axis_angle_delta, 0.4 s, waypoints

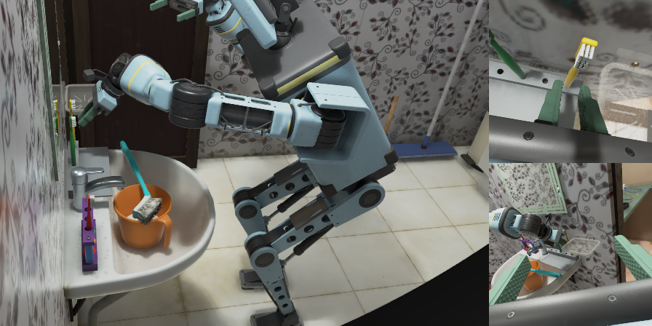R 413 -411 328, 75 66 -7, 66 -75 -2, 110. L 679 -72 130, 64 4 -77, 5 -100 -1, 22. Base. Camera 608 1329 1027, -24 -77 -59, -97 21 12

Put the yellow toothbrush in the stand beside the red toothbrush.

left position: 3.0 0.2 -0.9; rotation: 0.24 -0.94 -0.23 0.4
base: 0.0 0.0 -0.1
